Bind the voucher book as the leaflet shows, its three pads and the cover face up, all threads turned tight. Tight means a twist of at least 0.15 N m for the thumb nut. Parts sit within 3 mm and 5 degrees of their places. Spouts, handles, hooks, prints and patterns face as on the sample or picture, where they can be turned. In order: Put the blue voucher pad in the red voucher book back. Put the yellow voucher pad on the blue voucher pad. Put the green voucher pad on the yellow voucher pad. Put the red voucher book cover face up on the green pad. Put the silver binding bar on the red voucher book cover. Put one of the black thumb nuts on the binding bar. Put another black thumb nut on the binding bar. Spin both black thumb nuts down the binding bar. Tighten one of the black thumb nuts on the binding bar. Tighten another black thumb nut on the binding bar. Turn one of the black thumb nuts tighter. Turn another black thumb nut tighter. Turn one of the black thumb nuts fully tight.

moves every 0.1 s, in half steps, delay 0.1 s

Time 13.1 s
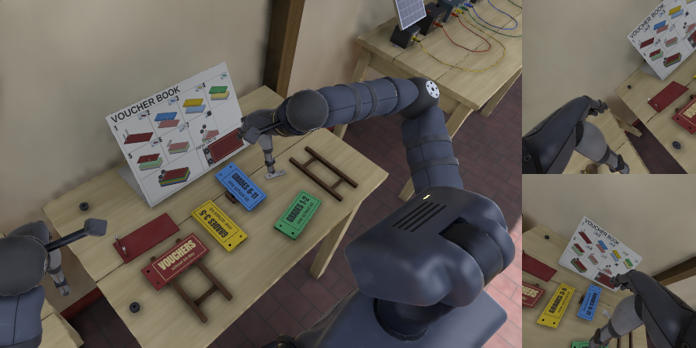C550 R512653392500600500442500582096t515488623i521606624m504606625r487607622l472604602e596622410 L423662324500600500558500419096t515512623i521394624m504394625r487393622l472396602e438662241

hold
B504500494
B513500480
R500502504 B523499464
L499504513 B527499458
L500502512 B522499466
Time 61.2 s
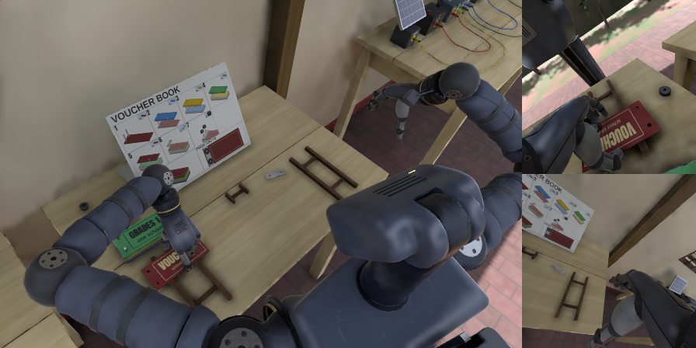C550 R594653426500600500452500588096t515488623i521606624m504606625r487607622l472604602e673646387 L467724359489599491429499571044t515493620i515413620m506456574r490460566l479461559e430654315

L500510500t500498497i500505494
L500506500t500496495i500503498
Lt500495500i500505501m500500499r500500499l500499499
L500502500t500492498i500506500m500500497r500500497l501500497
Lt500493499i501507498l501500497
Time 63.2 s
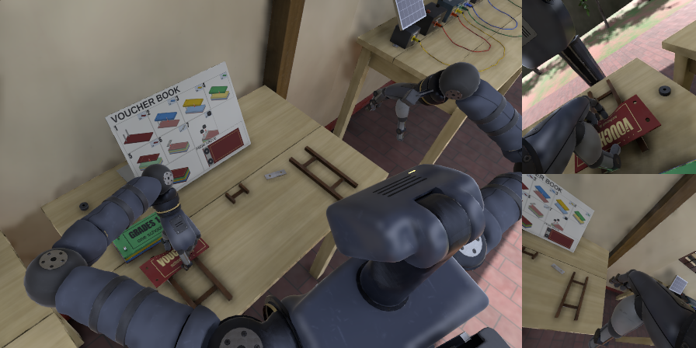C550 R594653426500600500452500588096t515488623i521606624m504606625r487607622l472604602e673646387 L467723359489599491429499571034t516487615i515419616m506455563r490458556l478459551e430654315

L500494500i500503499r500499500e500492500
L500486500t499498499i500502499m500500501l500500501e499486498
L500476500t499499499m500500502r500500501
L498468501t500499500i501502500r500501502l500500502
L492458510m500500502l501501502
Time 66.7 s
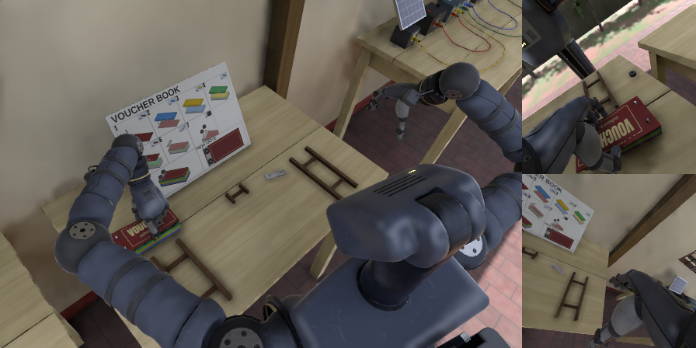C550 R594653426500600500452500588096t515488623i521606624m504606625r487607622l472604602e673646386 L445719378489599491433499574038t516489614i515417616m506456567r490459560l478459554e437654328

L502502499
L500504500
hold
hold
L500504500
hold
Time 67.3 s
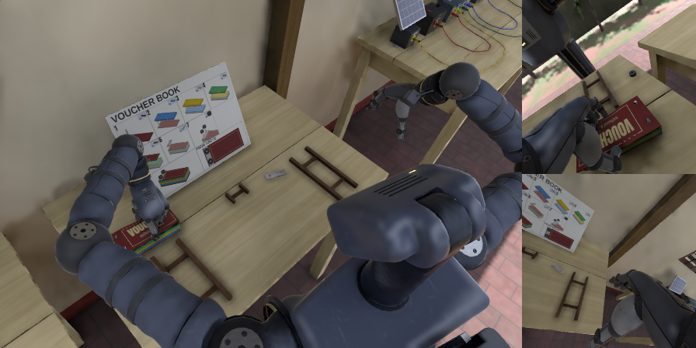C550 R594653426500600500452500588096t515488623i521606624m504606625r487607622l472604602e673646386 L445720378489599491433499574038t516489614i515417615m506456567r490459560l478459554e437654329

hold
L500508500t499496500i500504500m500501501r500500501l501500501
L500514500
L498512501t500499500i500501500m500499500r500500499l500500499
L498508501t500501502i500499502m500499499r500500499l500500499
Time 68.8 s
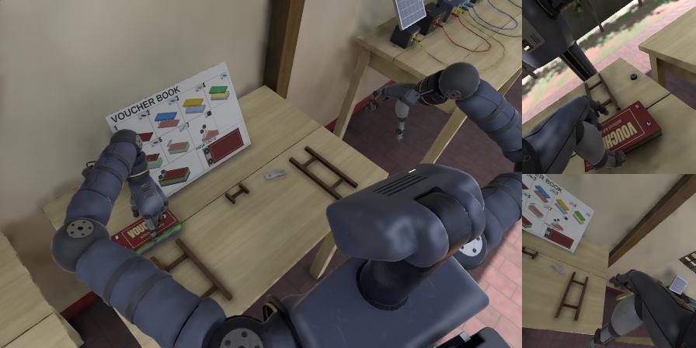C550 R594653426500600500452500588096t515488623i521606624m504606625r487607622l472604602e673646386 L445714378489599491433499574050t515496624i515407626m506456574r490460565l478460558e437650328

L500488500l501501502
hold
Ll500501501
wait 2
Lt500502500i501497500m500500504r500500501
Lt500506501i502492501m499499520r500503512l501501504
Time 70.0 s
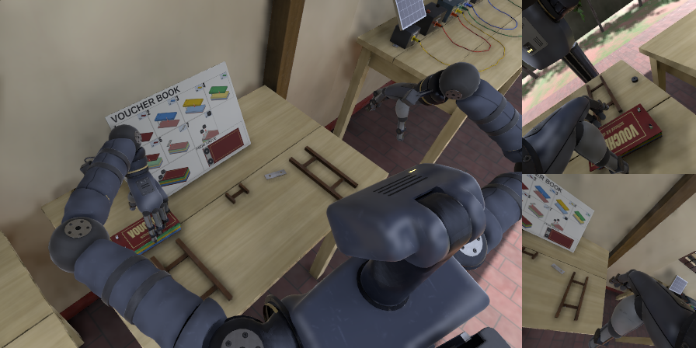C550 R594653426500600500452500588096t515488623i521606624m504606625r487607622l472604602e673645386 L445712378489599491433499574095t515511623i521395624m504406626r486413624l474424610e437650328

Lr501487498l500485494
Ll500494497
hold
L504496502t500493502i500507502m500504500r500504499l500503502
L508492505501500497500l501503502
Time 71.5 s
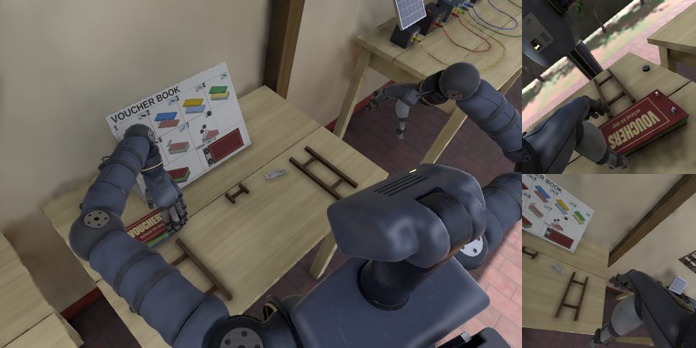C550 R594653426500600500452500588096t515488623i521606624m504606625r487607622l472604602e673645386 L454717385495600492433502575087t515504625i521402625m504401625r488401621l472402606e441653334

L500518500t500497500m500505500
Lt500498500i500503500m500501500
Lt500493501i500505501m500502500
Lt500498500i500501500m500501500r500505500l499501500
Lt500494500i500503500m500502500r500506500
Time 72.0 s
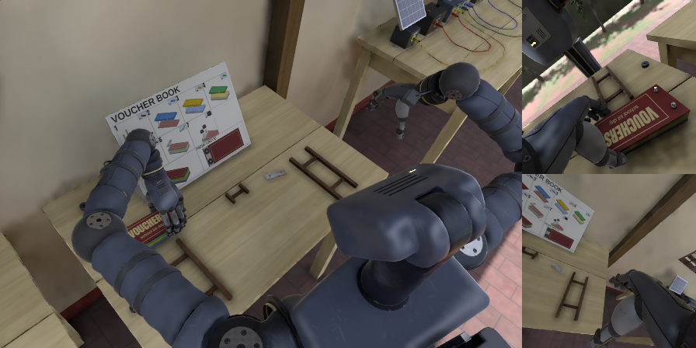C550 R594653426500600500452500588096t515488623i521606624m504606625r487607622l472604602e673645386 L454720385495600493433502575073t515497625i521409626m504407625r488407621l473410609e442655335

Lt500499500i500503500m500505500
Lt500498500
Lt500501500i501500500m500499500r500501500l500499499
Lt500496500i500501500m500499500
Lt500491500i500504500m500500499r500502500
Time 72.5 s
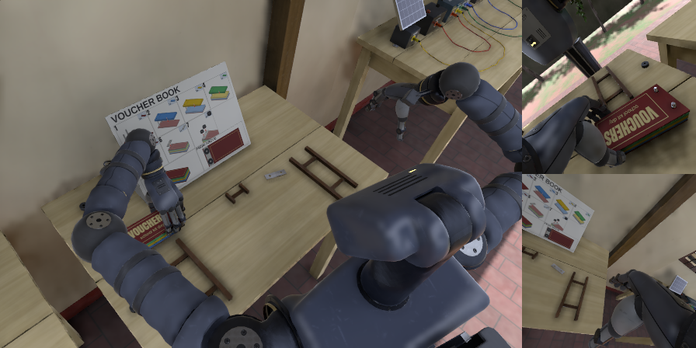C550 R594653426500600500452500588096t515488623i521606624m504606625r487607622l472604602e673645386 L454720385495600493433502575071t515497625i521411626m504409625r488411621l473414610e442655335

Lt500489500i500505500m500502500
Li500505500m500502500
Lt500489500i500507500m500503500l499498499
Ll499499499
Ll499499499
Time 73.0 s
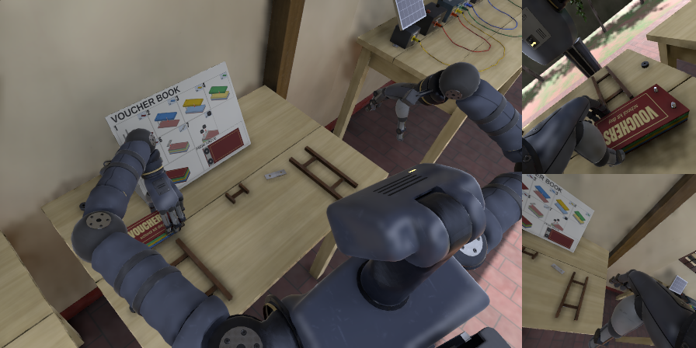C550 R594653426500600500452500588096t515488623i521606624m504606625r487607622l472604602e673645386 L454720385495600493433502575068t515494625i521412625m504411625r488411621l474417611e442655335

Lr500503500l499497498
Ll499497498
Ll499496498
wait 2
Lt500494500i500503500m500501500r500501500l500498499
Lt500499500i500500501m500500501r500500501l500501500
Lt500502500i500498500m500498500r500498500l500498500
Lt500503500i500497500m500497500r500497500l499495499
Lt500504500i500496499m500496499r500496499l499493498
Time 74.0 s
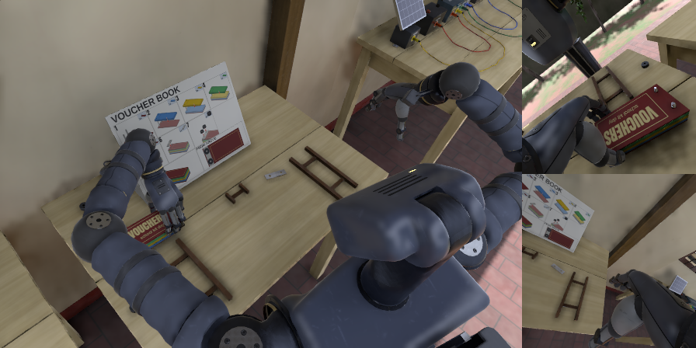C550 R594653426500600500452500588096t515488623i521606624m504606625r487607622l472604602e673645386 L454720385495600493433502575072t515496625i521410626m504409625r488410622l474418611e442655335

Lt500504500i500495500m500495500r500494500l499491498
Lm500497500l499491497
Lt500502500
Ll499492497
Lt500501500
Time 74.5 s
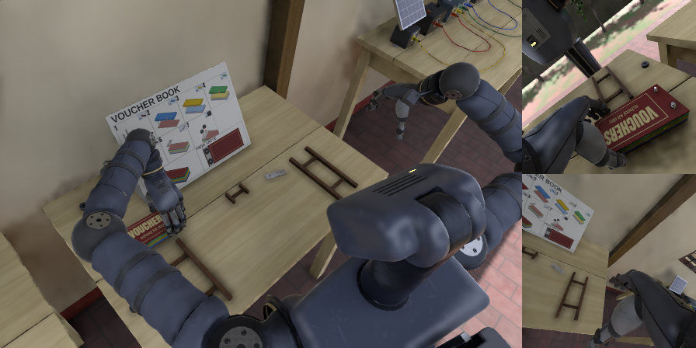C550 R594653426500600500452500588096t515488623i521606624m504606625r487607622l472604602e673645386 L454720385495600493433502575081t515501625i521405626m504405625r487404622l473411609e442655335

L499494498l499493498
L499484498
L500474500
L500468500
L500474500
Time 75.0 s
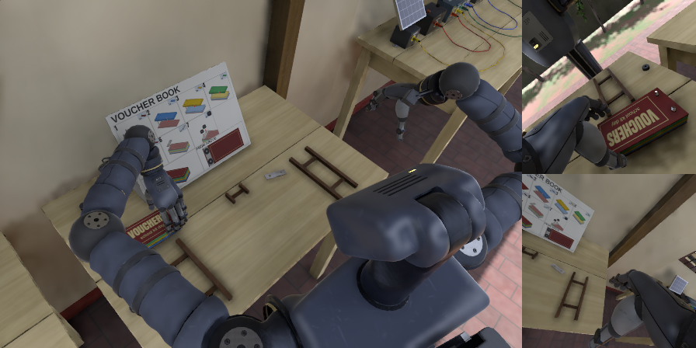C550 R594653426500600500452500588096t515488623i521606624m504606625r487607622l472604602e673645386 L454715385495600493433502575082t515502625i521405626m504405625r487404622l472404606e441653334

L500488500
hold
hold
Li500499500m500501500
Lt500503500i498497500m500514498r500508500l500501501
Lt500506499i496493499m501539482r500534491l502517504
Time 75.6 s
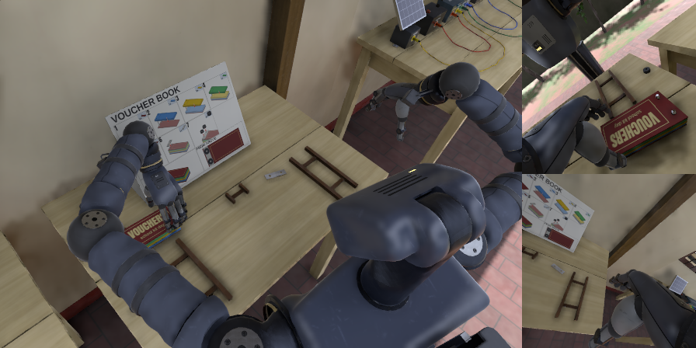C550 R594653426500600500452500588096t515488623i521606624m504606625r487607622l472604602e673645386 L454714385495600493433502575082t515502625i521404626m504406625r487404622l472404606e441653334

Lt500509499i495492499m501545463r502552468l506547494
Lt500508498i496493498m502535458r503544451l508556468
Lt500505499m501514471r502522456l504537450
L500498500r501505476l501509460
Lm500501493l500499483
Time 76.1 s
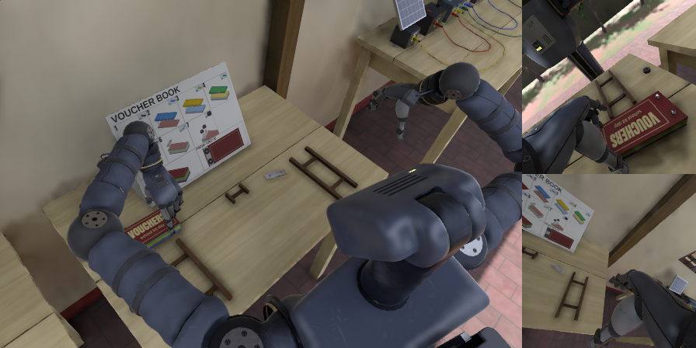C550 R594653426500600500452500588096t515488623i521606624m504606625r487607622l472604602e673645386 L454714385495600493433502575072t515512623i515394624m506456579r490460569l479462565e441653334

Lm500500495r500500498l500498495
Lr500500498l500500498
Lt500499500i500502501
L501498502500498500500t500491501i500515502
L504494502500494500500t500489501i500518498
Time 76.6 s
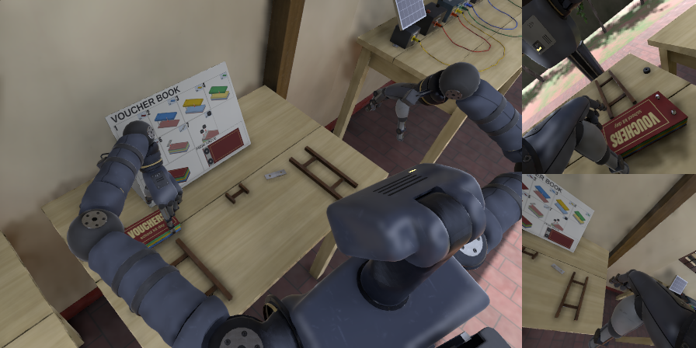C550 R594653426500600500452500588096t515488623i521606624m504606625r487607622l472604602e673645386 L454714385495600493433502574067t515510624i515398625m506456574r490460566l478461560e441653334

L511490507500488500500t500486500r500499500
L519490512501480502500t500488495i500511487e498488501
L526490519501472502500t500487487i501511485
L533492522503468501500t501488484i501510488
L535494523504464502500t501490487i501509494
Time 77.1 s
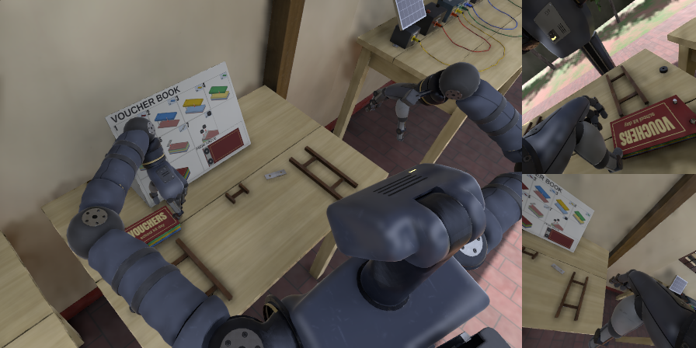C550 R594653426500600500452500588096t515488623i521606624m504606625r487607622l472604602e673645386 L459711388495600492421501561035t515489616i516422611m506456574r490460566l478461560e441651334

L535494523504462502500t501489493i500502498
L536494524503462501500t500493498i500503499
L536494524503462501500t500495499i501508498m500500499r500500499l501499498
L536496524503462501500t500499500i500504500m500501500r500501500l501500499e493494493
L536494524503462501500t500499500r500501500e496492493
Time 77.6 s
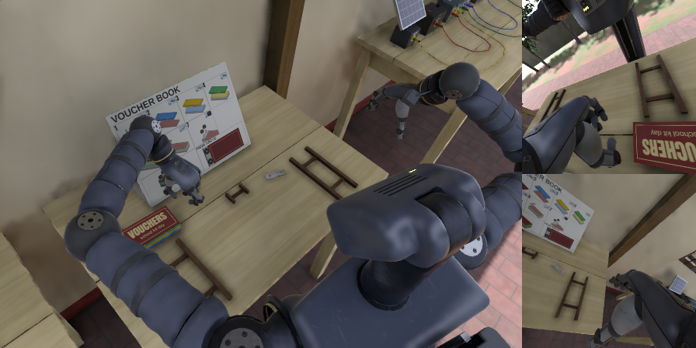C550 R594653426500600500452500588096t515488623i521606624m504606625r487607622l472604602e673645386 L469710395496600493405498530019t516477606i517431607m506456574r490460566l479461559e440651333

L536494524504462502500m500500501r500500501e494494490
L536494524504462502500t500495498i501507498m500500498r500499499l500500499e495490492
L536494524503464501500t501499500i500499501m500499500r500499500l500500501
L536494524503464501500
L536494524503462501500t500502501i499496501m500500501l500500501
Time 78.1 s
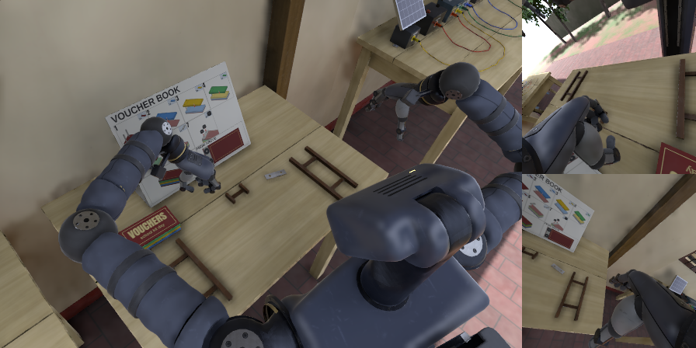C550 R594653426500600500452500588096t515488623i521606624m504606625r487607622l472604602e673646386 L480708403496600494400496491016t517475606i517431608m506456574r490459566l479461560e439649332

L536494524503462501500
L535494523504462500500
L536494524504462502500e501478497
L536494524503462501500e505474504
L536496524503462501500e508476509
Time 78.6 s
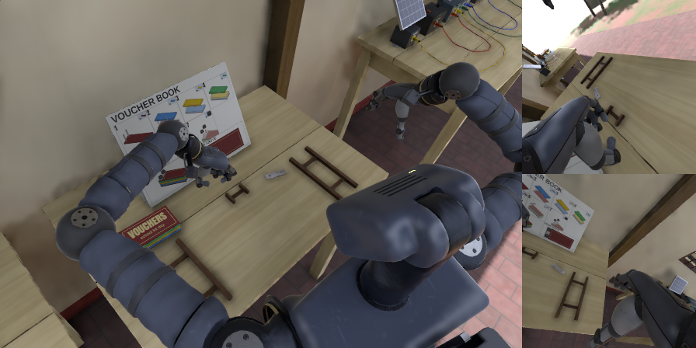C550 R594653426500600500452500588096t515488623i521606624m504606625r487607622l472604602e673646386 L489707409497600495409495460018t517476607i517430608m506457574r490459566l479461560e439646331

L536498524503462501500e510472508
L536500524503462501500
L536502524503462501500
L536504524503462501500
L538504523503462501500
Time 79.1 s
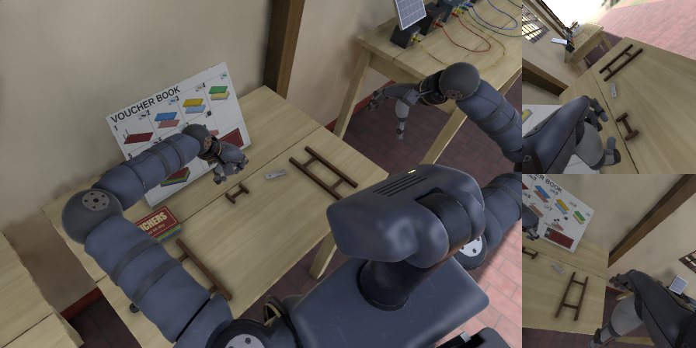C550 R594653426500600500452500588096t515488623i521606624m504606625r487607622l472604602e673646386 L499707416498600497429496430018t517476607i517430608m506457574r490459566l479461560e443638335

L536504524503462501500e542448530
L536504524502462499500e552444534
L536504524502462499500e556450533
L536506524501462502500e551470532
L536506524501462502500e541494531
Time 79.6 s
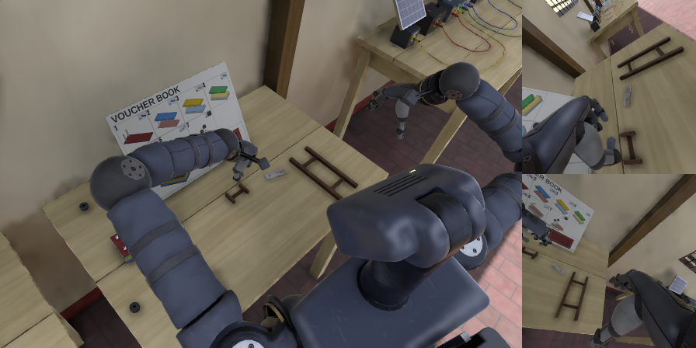C550 R594653426500600500452500588096t515488623i521606624m504606625r487607622l472604602e673646386 L510709423498600497461497408018t517476607i517430608m506457574r490459566l479461560e457624345

L536504524502460499500e528516530
L536504524502460499500e522532528
L536504524502462499500e526536531
L536504524503462501500e536526532
L536504524503460501500
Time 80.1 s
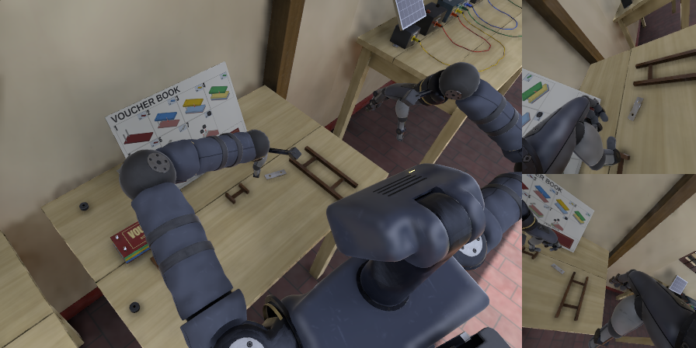C550 R594653426500600500452500588096t515488623i521606624m504606625r487607622l472604602e673645386 L520710430499600498496498400018t517476607i517430608m506457574r490459566l479461560e466631353

L536506524502462499500
L537504526502462499500e555518532
L536506524502462499500e550536530
L534510521500466500500e543552527
L529518520501470502500e540556522
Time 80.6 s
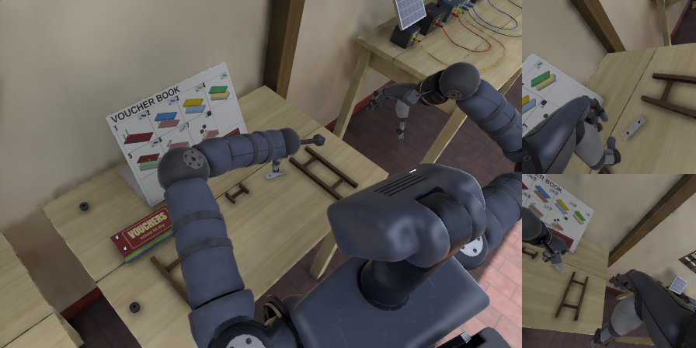C550 R594653426500600500452500588096t515488623i521606624m504606625r487607622l472604602e673645386 L529711436500600499528499404018t517476607i517430608m506457574r490459566l479461560e477635360

L521530515503476501500e535554518
L515542509502484499500e524554511
Re499504503 L507550503e510560505
L501554502500498500500e503564501
L498544501e502550499
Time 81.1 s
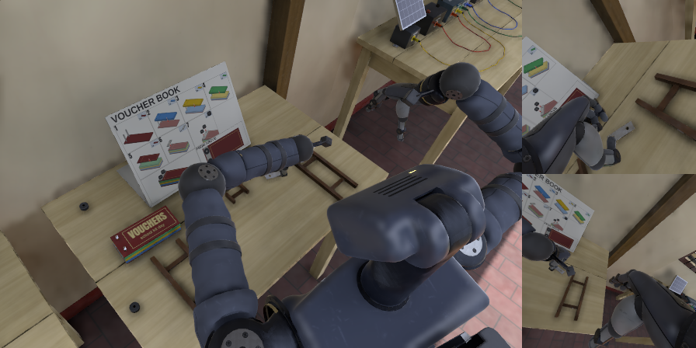C550 R594653426500600500452500588096t515488623i521606624m504606625r487607622l472604602e673646387 L533723439500600500543500410018t517476607i517430608m506457574r490459566l479461560e485654364

L499530498e502534499
L501516497e499520498
hold
hold
L498498501
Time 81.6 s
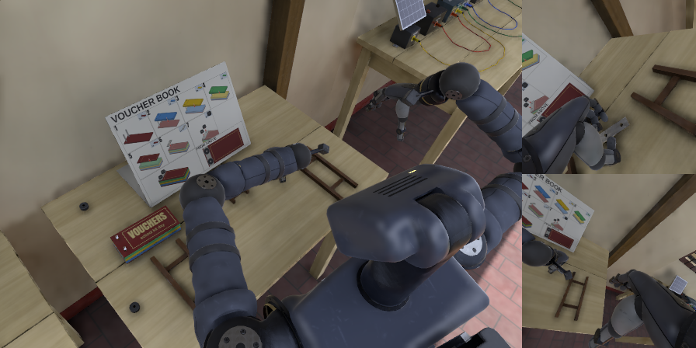C550 R594653426500600500452500588096t515488623i521606624m504606625r487607622l472604602e673646387 L533727439500600500543500410018t517476607i517430608m506457574r490459566l479461560e485660364

hold
L500502500
L500508500e502516499
L498514501e501524497
L498518501t500499500i500501500e500526496
L498518501t501495500i501505500e500524496
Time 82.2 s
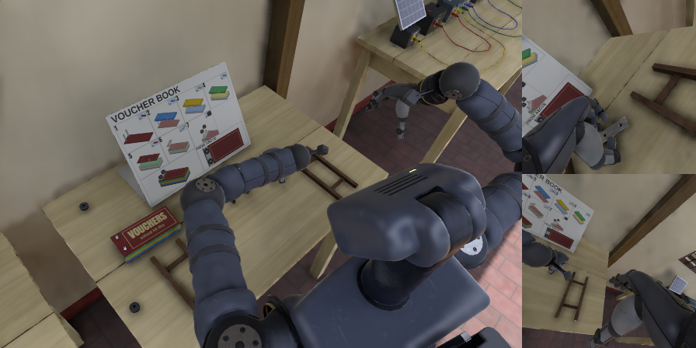C550 R594653426500600500452500588096t515488623i521606624m504606625r487607622l472604602e673645386 L533729439500600500543500410018t517476607i517430608m506457574r490459566l479461560e485662363

L498512501e501520497
L500506500i501505500e502514499
Lt500498500i500505500
Li500505500
Lt500498500i500505500
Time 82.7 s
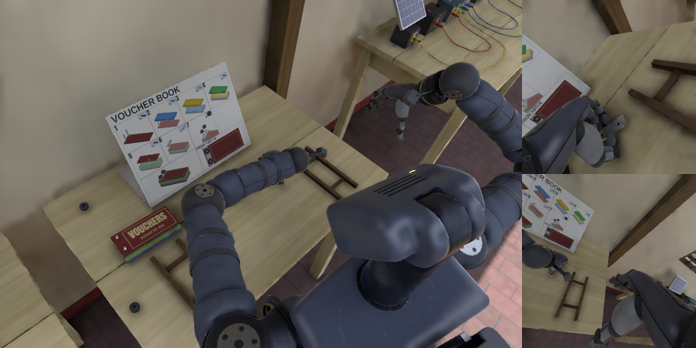C550 R594653426500600500452500588096t515488623i521606624m504606625r487607622l472604602e673646387 L533732439500600500543500410009t518471607i518437608m506457574r490459566l479461560e485667363

Lt500497500i501505500
Lt500499500i500501500
Lt500498498i500502498m500500499r500500499l500500499
Lt500497498i500504497m500500497r500500497l501500497
Li501504498
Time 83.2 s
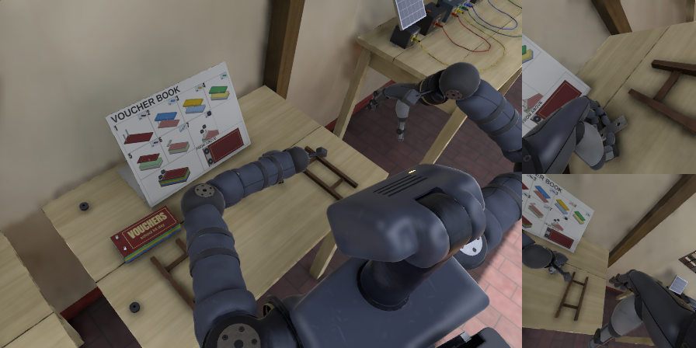C550 R594653426500600500452500588096t515488623i521606624m504606625r487607622l472604602e673646387 L533732439500600500543500410007t517470606i518439608m506457573r490459566l479461559e485667363

Lt500496498i501506497m500500497r500500497
Li501507497m500500497r500500497l501500497
L500496500m500500497
L500488500m500500497r500500497e500506500
L500474500m500500497r500500497l500500498e496506498
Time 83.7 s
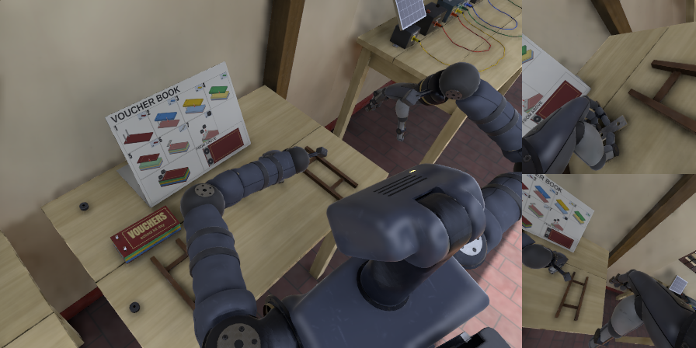C550 R594653426500600500452500588096t515488623i521606624m504606625r487607622l472604602e673646387 L533731439500600500543500410006t518469607i518439608m506457568r490460561l480461555e485667363

L499462498e493506497
L497452499m500500497r500499497l500499498e491504496
L495448496e490494499
L484450489500506500500
L467458478500512500500m500499498r499499499l500499499
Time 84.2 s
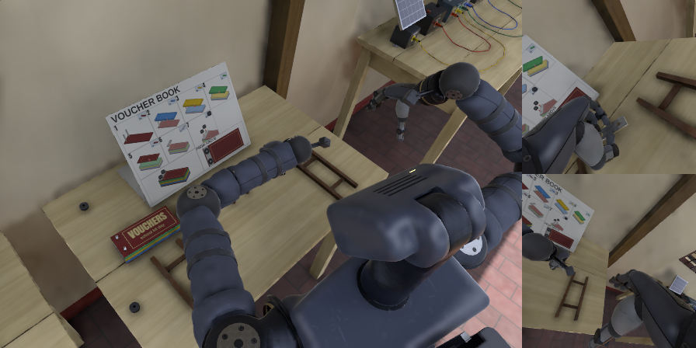C550 R594653426500600500452500588096t515488623i521606624m504606625r487607622l472604602e673646387 L532718438500600500541500409006t518469607i518439608m506457564r490459557l479460552e481666361

L449470463500518500500
L431480449500526500500
L419484442500530500500m500499500r500499499l500499499e394492439
L414488438500532500500e392488426
L413490436499532498500e399486417
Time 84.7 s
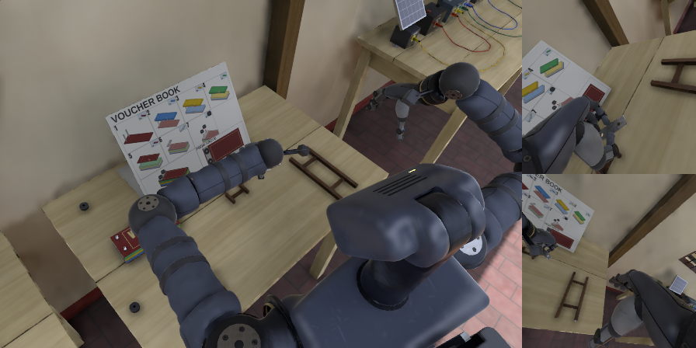C550 R594653426500600500452500588096t515488623i521606624m504606625r487607622l472604602e673646386 L515713427500600501521501402007t518469607i518439608m506455563r490458556l478459551e461664352

L413490436497532499500
L411490437498532501500
L411490437500532500500
L413492436499532498500
L414494438497532499500e448484398
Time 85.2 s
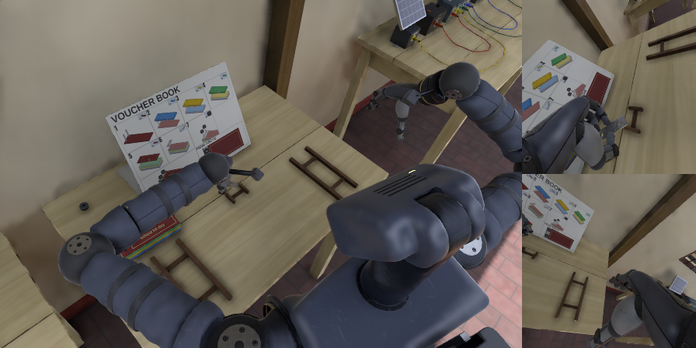C550 R594653426500600500452500588096t515488623i521606624m504606625r487607622l472604602e673646387 L489710408500600500488500401007t518469607i518439608m506455563r490458556l478458551e434661321

L414500438498534501500e458486399
L414504438500534500500e469488404
L413508436500532500500
L411508437500532500500
L411510437500534500500
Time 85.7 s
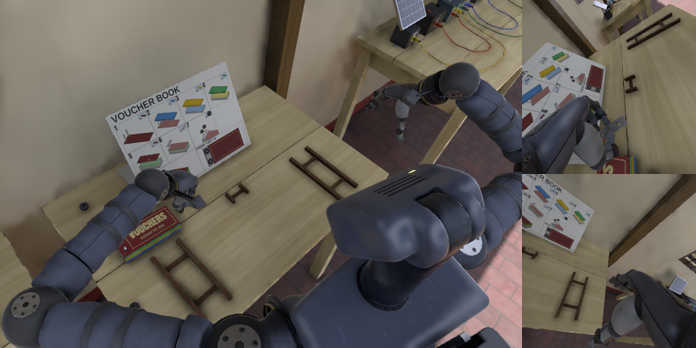C550 R594653426500600500452500588096t515488623i521606624m504606625r487607622l472604602e673646387 L468711392500600500462500408007t518469607i518439608m506455563r490458556l478458551e426658300

L413510439498534501500
L414510438498532501500
L414510438500532500500
L419510442500532500500
L431512449498528501500
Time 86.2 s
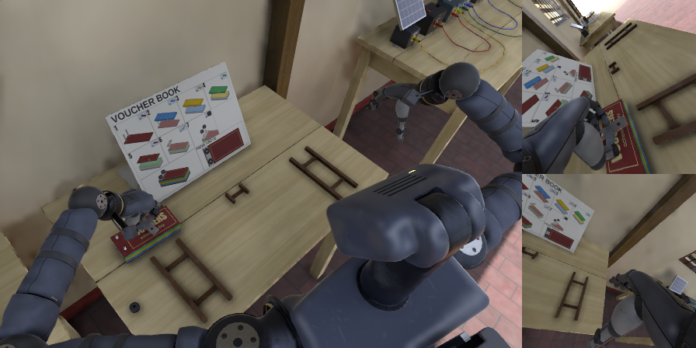C550 R594653426500600500452500588096t515488623i521606624m504606625r487607622l472604602e673646387 L444713375500600500436500423007t518469607i518439608m506455563r490458556l478458551e425659281

L448512462498520501500e500494486
L469508477500512500500
L484504489500508500500
hold
hold
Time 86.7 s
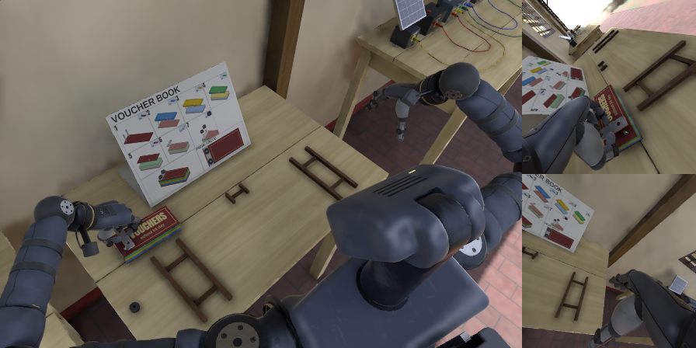C550 R594653426500600500452500588096t515488623i521606624m504606625r487607622l472604602e673646387 L434716368500600500426500433007t518469607i518439608m506455563r490458556l478458551e425659277

hold
L496502498496500500500
L492502495493500500500
L490506495492500498500
L490508495491500496500
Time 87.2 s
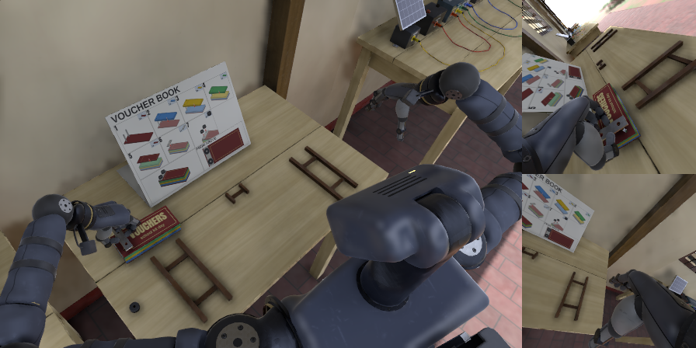C550 R594653426500600500452500588096t515488623i521606624m504606625r487607622l472604602e673646387 L432716367500600497426498433007t518469607i518439608m506455563r490458556l478458551e425659278

L492508495
L498506497
L499506498
L500504500
L500504500
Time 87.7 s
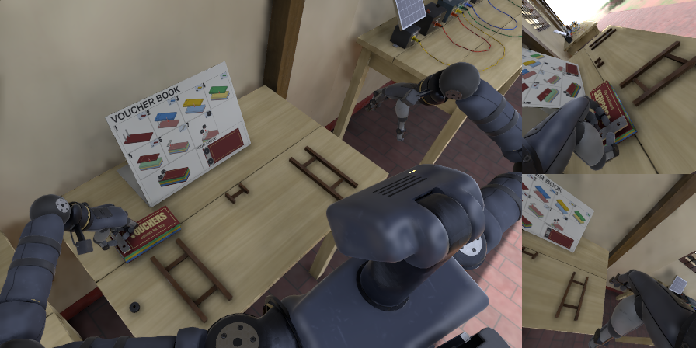C550 R594653426500600500452500588096t515488623i521606624m504606625r487607622l472604602e673646387 L431718366502600493426497433007t518469607i518439608m506455563r490458556l478458551e425660279

L500504500
L500506500
L500508500
L500508500
L500506500
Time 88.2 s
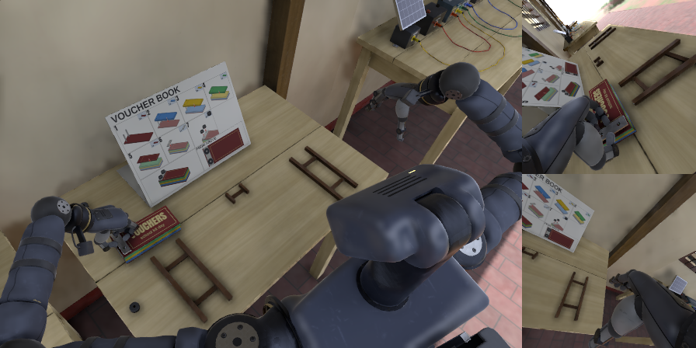C550 R594653426500600500452500588096t515488623i521606624m504606625r487607622l472604602e673646387 L431720366502600493426497433007t518469607i518439608m506455563r490458556l478458551e425660280

L501504502
L501504502
hold
L502502499
L502502499
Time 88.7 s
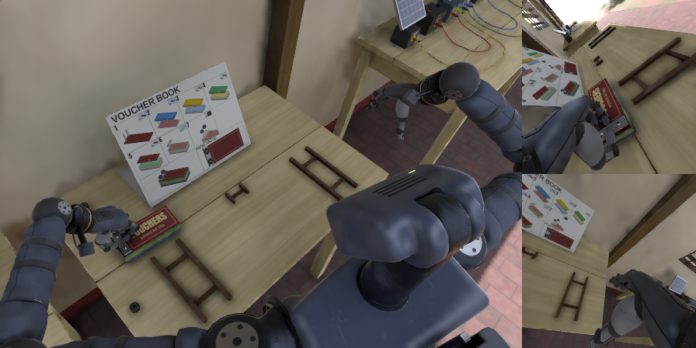C550 R594653426500600500452500588096t515488623i521606624m504606625r487607622l472604602e673646387 L431721366502600493426497433007t518469607i518439608m506455563r490458556l478458551e425661280

L500502500
L500502500
L500502500
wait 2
L500506500t500490495i502512494m500501501r500500501l500500501
L500508500t500489495
Lt500496498i501504498m500500501
Lt500501500i500499500m500499499r500500499l500500499
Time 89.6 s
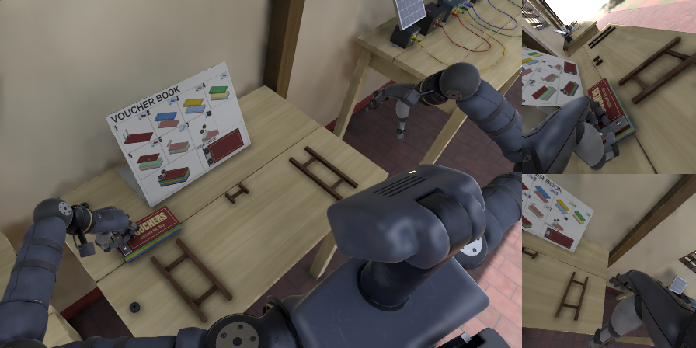C550 R594653426500600500452500588096t515488623i521606624m504606625r487607622l472604602e673646387 L431721366502600494426497433007t518469607i518439608m506456564r490458557l478458551e425661280

Lt500503500i500498500
Lt500505501i500496500
Lt500506502i499495501
Lt499507501i498490501m500501505r500501504l501501504
Lt499507501i498490501m500502507l501501503
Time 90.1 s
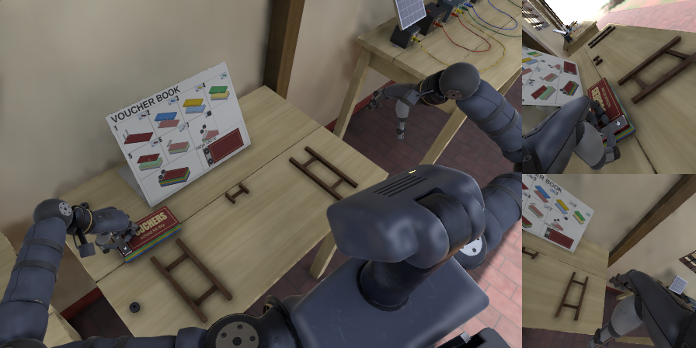C550 R594653426500600500452500588096t515488623i521606624m504606625r487607622l472604602e673646387 L431722366502600494426497433013t518473607i518436607m506455563r490458556l478458551e425661280

Lt499502499i498490501m500502507r500501507l501502506
Lt500499499m500500506r500501505l500501503
Li499494501m500500505r500500504
Li499496502r500500502l500500502
L500502500t500499500r500500502
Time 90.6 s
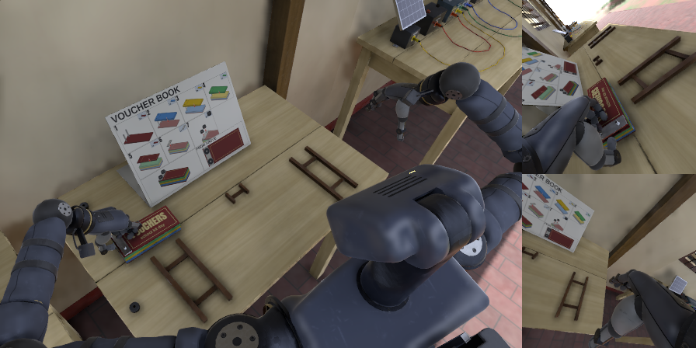C550 R594653426500600500452500588096t515488623i521606624m504606625r487607622l472604602e673646387 L431722366502600494426497433020t517477607i517428606m506457573r490459564l478460556e425661280

L500500500i499498502
L500496500l501500502
L500488500i500499502r500500501
L500480500i500500501
L500474500i500503500
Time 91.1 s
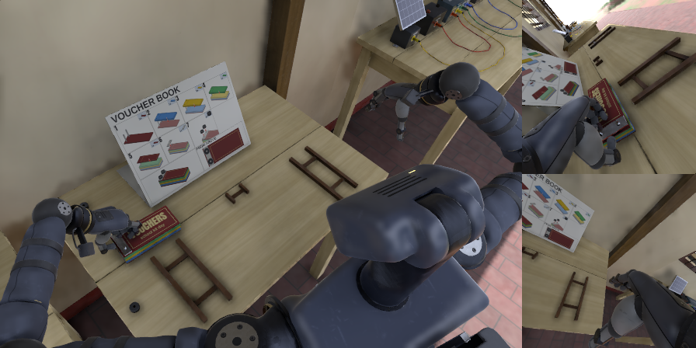C550 R594653426500600500452500588096t515488623i521606624m504606625r487607622l472604602e673646387 L431721366502600493425497433019t517476607i516426609m506457574r490460566l479461559e425661280

L500472500i500504499
L500476500
L500484500
hold
L500498500
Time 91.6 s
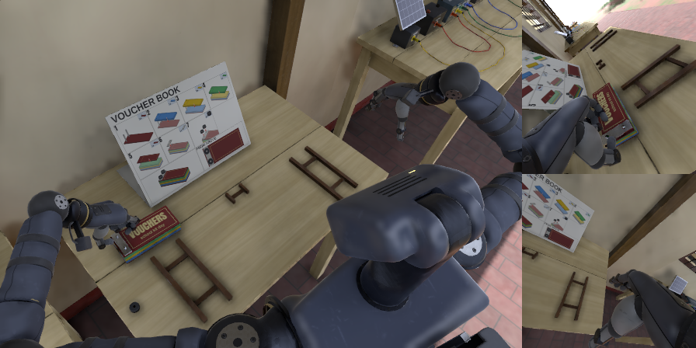C550 R594653426500600500452500588096t515488623i521606624m504606625r487607622l472604602e673646387 L431715366502600493426497433018t517476607i517430608m506457574r490460566l479461560e425659279

hold
hold
L503494493500498500500t500502500i500498500
L505488485500496500500
L513482468501490502500
L520478450504484502500
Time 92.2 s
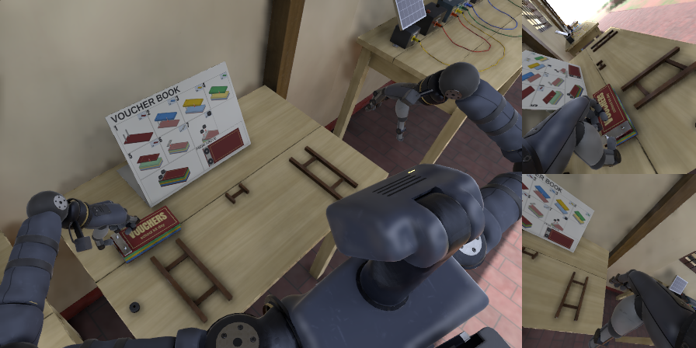C550 R594653426500600500452500588096t515488623i521606624m504606625r487607622l472604602e673646387 L432713365502600493426497432019t517477607i517429608m506457574r490460566l479461560e425658277

L528478428504478502500
L533484413504474502500
L536494407503472501500
L536506410504472500500
L534518418504474500500
